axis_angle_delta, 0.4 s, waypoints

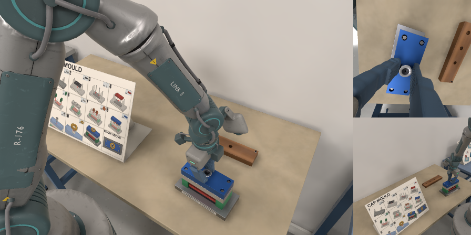R 472 -95 122, 14 2 -99, 97 18 14, 26. Base. Camera 138 -391 758, 45 57 -69, 75 -66 -6

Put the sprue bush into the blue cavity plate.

position: 0.0 0.0 0.0; rotation: -0.03 0.99 -0.10 0.1; gripper: 3.9
base: 0.0 0.0 0.0
